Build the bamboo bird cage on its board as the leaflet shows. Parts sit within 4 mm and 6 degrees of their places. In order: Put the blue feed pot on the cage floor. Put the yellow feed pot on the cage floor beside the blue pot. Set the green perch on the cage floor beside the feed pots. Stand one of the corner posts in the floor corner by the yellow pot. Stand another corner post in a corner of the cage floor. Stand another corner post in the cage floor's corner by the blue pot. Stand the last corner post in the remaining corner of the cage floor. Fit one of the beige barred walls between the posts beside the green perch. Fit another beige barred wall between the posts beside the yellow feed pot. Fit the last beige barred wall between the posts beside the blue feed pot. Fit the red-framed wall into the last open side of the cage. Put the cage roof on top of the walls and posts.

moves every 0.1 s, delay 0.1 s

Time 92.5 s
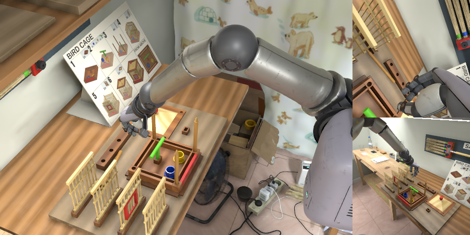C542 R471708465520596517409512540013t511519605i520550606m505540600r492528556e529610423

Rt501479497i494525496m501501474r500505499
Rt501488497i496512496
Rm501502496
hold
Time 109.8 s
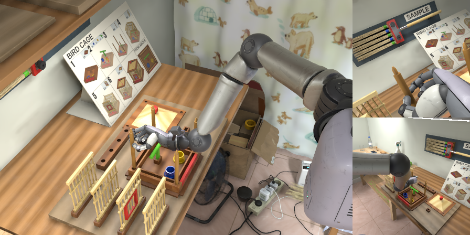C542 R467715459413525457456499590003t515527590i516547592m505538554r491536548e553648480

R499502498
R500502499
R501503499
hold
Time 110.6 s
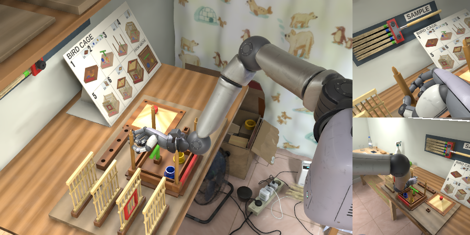C542 R466717459413524457456498590003t515527590i516547592m505538554r491536548e552650479

hold
R500500499
R500502499
R500504499
R501505499
R501505499
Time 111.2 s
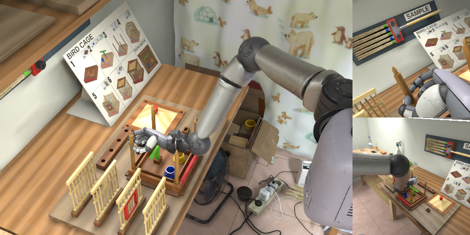C542 R466718459413524458456498590003t515527590i516547592m505538554r491536548e551650479

R501505499
R500505499
R500505499
R500506499
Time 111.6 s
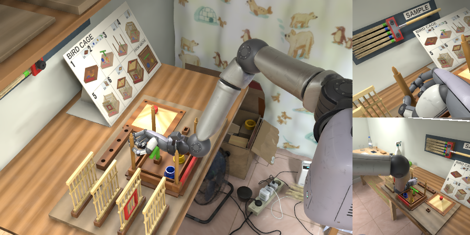C542 R466720459413524457456498590003t515527590i516547592m505538554r491536548e551651478

R501506499
R501505499
hold
hold
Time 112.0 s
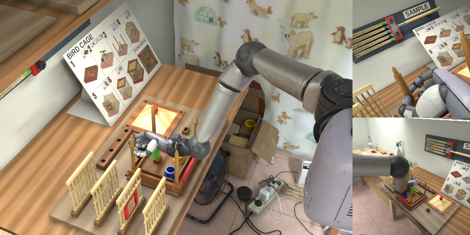C542 R466721459413524457456498590003t515527590i516547592m505538554r491536548e550653478

hold
Rt500502500i500498499
Rt499500500i500499500
Rt500498500i500502500
Rt500497500i500503500
Rt500496500i500504500
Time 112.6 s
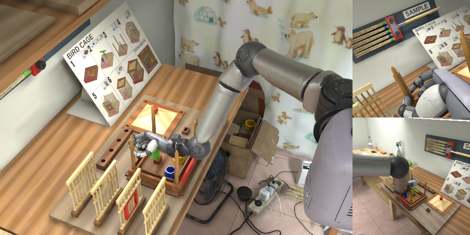C542 R466722459413524457456498590004t515526591i516548592m505538554r491536548e550653478

Rt499493500i499509500m500500502r500499502
Ri498509500m500499504r500499504
Rt499497500m500500505r500499505
Rm500500505r500499504
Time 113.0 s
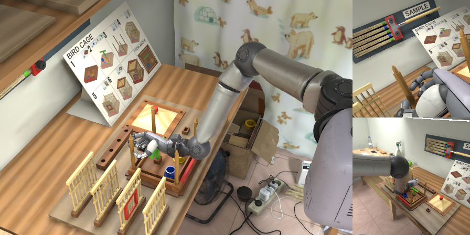C542 R466722459413524457456498590015t515520590i515557592m505537556r491535550e550653478

Rm500500504r501499503
R504497500
R510493503
R516486507501500499500r500500501
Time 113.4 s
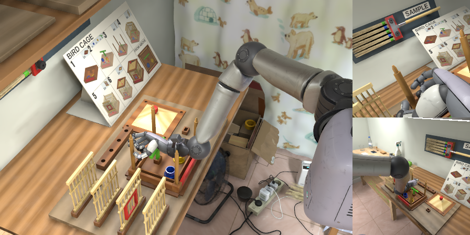C542 R466722459413524457456498590016t514519591i514559592m505537562r492534554e550653478

R520479509502499498500
R520473509505497495500
R515467507510494490500
R510464504513492487500
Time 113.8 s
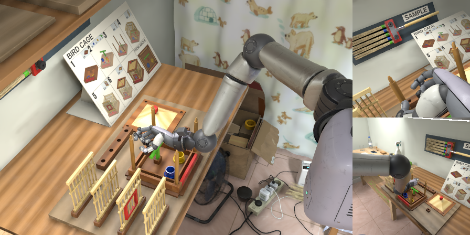C542 R471717462414527457455497589016t514519591i514559592m505537562r492534555e556648482

R505462501516490485500
R501465498516489484500
R496470495517489483500
R490476491517489483500
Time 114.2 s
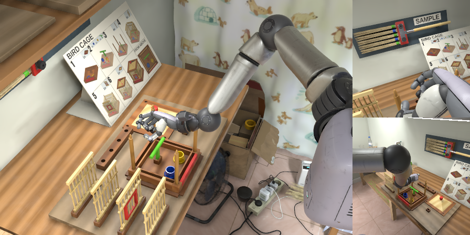C542 R474706463423546455446491584016t514519591i514559592m505537562r492534555e565636486

R483482487517489483500
R478486485517490483500
R475488484517490483500
R474489483517490483500
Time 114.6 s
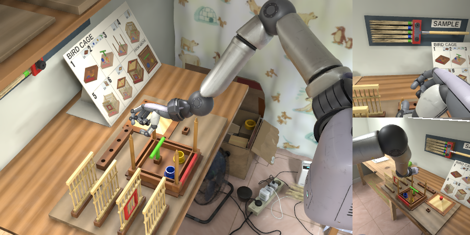C542 R471701460438566457435487575016t514519591i514559592m505537562r492534555e560623480

R474490482517490483500
R474490482517490483500
R474490482517490483500
R474490482517490483500
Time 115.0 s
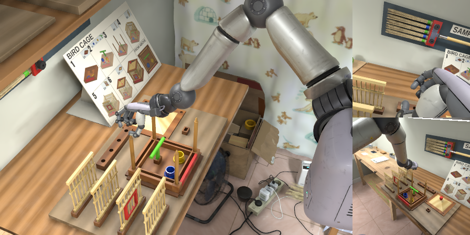C542 R463699455456583465425487565016t514519591i514559592m505537562r492534555e548610465

R474491481517490483500
R474490481518490484500
R473491480518490484500
R474491480517490484500
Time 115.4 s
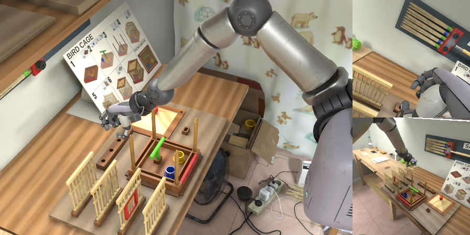C542 R456697451476594478416491554016t514519591i514559592m505537562r492534555e537604443

R475492480516490484500
R478492482514491486500
R483494486512493489500
R489495490508495493500
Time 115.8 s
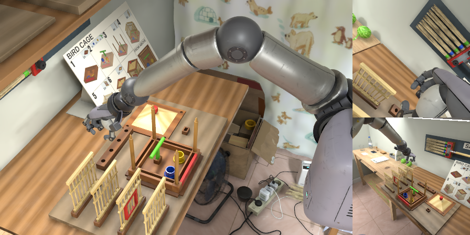C542 R448695446494600493410497544016t514519591i514559592m505537562r492534555e530607423

hold
hold
hold
hold
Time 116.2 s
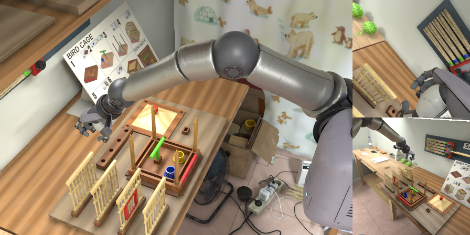C542 R446694443500600500408500539016t514519591i514559592m505537562r492534555e528610417

hold
Rt500498503i500504504m500500504
Rt500491510i501513511m499504519
Rt501479513i502522512m499524537
Rt501476509i503522507m500545537
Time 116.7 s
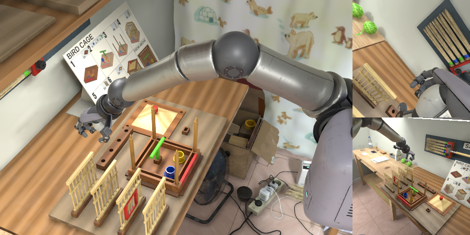C542 R446694443500600500408500539027t514514597i514569601m505538575r492534555e528610417

Rt500481503i505515501m501544522
Rt498490500i504507500m501532506
Rt498495499i503503500
hold
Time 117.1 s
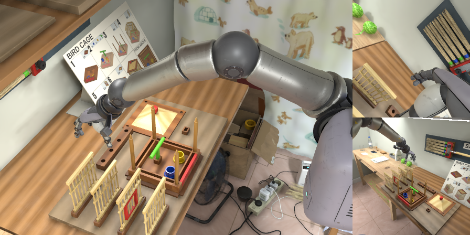C542 R446694443500600500408500539081t514491604i519589604m505586605r492534555e528610417

hold
hold
R496497495t500513501i500492501m500491500
R489498491t500517501i500488501m500488500
R478510484t500515501i500487500m500488500
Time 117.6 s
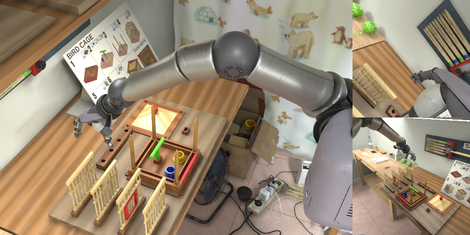C542 R445694443500600500408500539081t513493604i520587605m505587605r492534555e528610417

R470525479t500513500i500489500m500488500
R471543478t500514500i500489500m500488500
R476552482t500514500i500488500m500488500
R486549488t500505500i500488500m500488500
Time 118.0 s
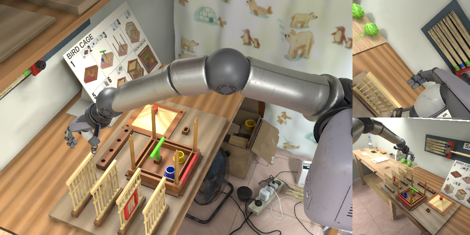C542 R438699438500600500408500540046t513512604i520571606m505571605r492534555e524620415

R494538494t500503500i500495500m500495500
R499523497t500502500i500495500m500495500
Ri500498500m500499500
Rt500509498i500494499m500495499r500500498
